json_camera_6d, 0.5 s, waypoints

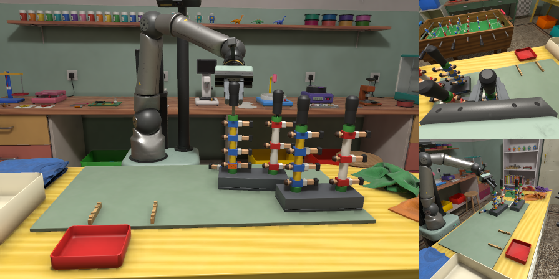R 67 -113 885, -5 77 -63, -100 -2 5, 26. Base. Camera 393, 1 -96 -27
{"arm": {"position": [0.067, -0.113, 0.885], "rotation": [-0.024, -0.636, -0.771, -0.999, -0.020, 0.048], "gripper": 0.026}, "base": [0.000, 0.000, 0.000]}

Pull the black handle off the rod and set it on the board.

{"arm": {"position": [0.072, -0.143, 0.880], "rotation": [-0.023, -0.636, -0.772, -0.999, -0.022, 0.048], "gripper": 0.000}, "base": [0.000, 0.000, 0.000]}
